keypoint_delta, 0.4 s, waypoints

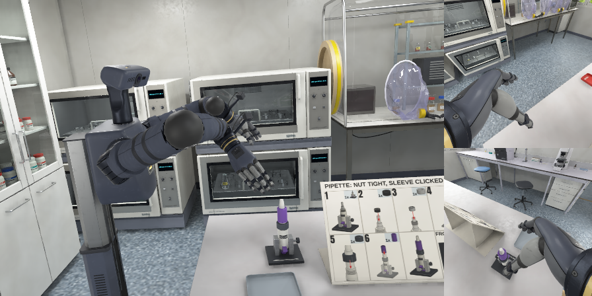R 103 365 979, 54 84 9, 17 0 -99, 96, tips 15 -12 123, 21 106 124, 4 106 125, -13 107 122, -28 104 102. L 108 310 1296, 51 84 -18, -34 0 -94, 96, tips 15 12 123, 21 -106 124, 4 -106 125, -13 -107 122, -28 -104 102. Base. Camera 1554, -2 25 97, 100 8 0

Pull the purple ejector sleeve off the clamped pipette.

R482572497501500500501501500t500500500i500500500m500500500r500500500l500500500 L500500500t500500500i500500500m500500500r500500500 B500500500
